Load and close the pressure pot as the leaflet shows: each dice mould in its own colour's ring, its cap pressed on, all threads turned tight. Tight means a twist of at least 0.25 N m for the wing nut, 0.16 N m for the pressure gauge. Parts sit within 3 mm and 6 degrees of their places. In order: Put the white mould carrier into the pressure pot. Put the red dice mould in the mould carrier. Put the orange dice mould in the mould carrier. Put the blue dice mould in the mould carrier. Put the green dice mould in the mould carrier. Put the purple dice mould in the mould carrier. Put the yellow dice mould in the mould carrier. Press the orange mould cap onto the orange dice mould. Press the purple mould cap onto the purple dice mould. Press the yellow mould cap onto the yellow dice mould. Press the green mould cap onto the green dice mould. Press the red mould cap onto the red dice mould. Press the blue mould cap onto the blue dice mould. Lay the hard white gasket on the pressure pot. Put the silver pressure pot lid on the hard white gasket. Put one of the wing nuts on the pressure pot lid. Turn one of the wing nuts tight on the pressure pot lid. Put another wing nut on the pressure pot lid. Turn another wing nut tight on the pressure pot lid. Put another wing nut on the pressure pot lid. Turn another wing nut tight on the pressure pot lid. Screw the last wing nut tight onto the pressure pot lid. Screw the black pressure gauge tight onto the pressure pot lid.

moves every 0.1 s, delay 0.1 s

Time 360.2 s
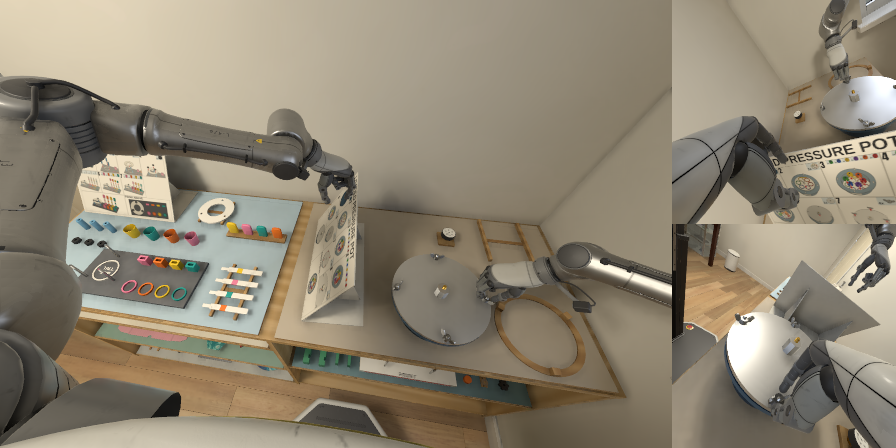C549 R610662325500600500404500528007t516534634i517568635m507547580r490544571e656567248 L505616376500600500406500465024t514477635i517421636m507453580r489456571e404541333

R498499500500509500500
R499500500500525499500
R501500498500534499500
R499498498501535500500e503503477
R496498498501533501500e499526467
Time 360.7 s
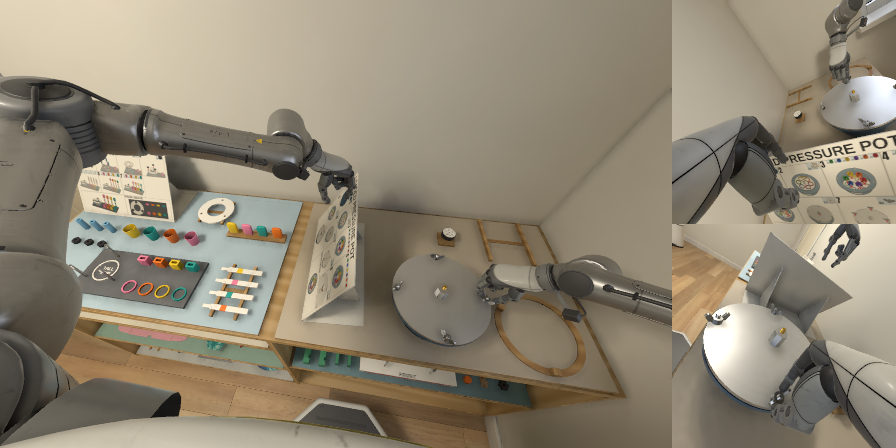C549 R611663325501600499421501561010t516533634i517570635m507547580r489544571e658564244 L505616376500600500406500465024t514477635i517421636m507453580r489456571e404541333

R497498499502529501500t500499500i499501500e495538465
R498499498501525500500t500505499i500497499r500500499
R498499498501523499500t501510498i501493498m500500497r500500497
R498499499501524499500t501510498i501492498
R498499499501524500500t501509498m500500496r500500497
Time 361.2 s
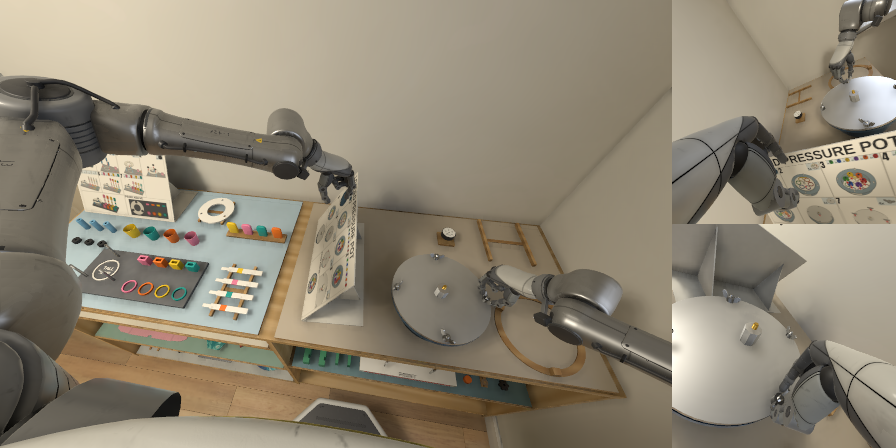C549 R610662325500600499460501592010t515532634i517569635m507547578r489544569e655579228 L505616377500600500407500465024t514477635i517421636m507453580r489456571e403541333

R498499498501522500500t501509498m500500497r500500497
R498499498501516499500t501509498m500500497r500500497
R498499499500511499500t501509498m500500497r500500497
R498499499500509500500
R498499498500509500500t501509497m500500497r500501497
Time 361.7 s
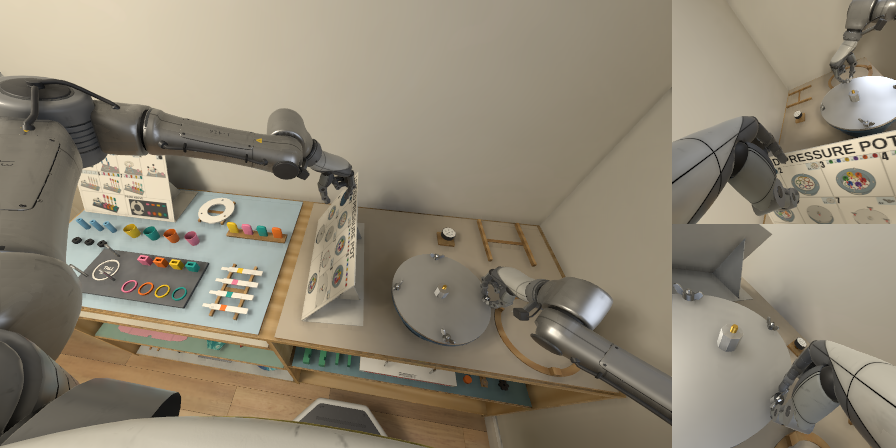C549 R610662325500600500488500599010t515531634i518568635m507547573r489544565e649593221 L505616377500600500407500465024t514477635i517421636m507453580r489456571e404541333

R498499498500509500500
R498499498500509500500t501509498m500500497r500501497
R499498499500498500500
Rt501510498m500501498r500501498
hold
